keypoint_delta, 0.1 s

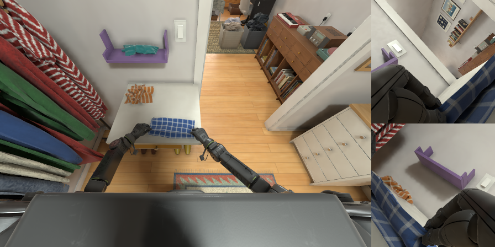R 43 671 359, -43 71 56, -43 -71 57, 0, tips 12 38 105, 18 45 106, 4 41 106, -10 38 102, -23 40 92. L -223 669 388, 43 71 56, -43 71 -56, 0, tips 12 -33 106, 18 -41 105, 4 -39 105, -11 -39 103, -24 -40 92. Base. Head 0 57. Camera 1530, 0 84 54, 100 0 0

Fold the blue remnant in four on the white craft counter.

R505524485491483518490473519t502516494i498489496m500495498r500500500l501500500 L495524486510479519507476516t501482493i499509496m500504498r500500500l500500500 B500500500
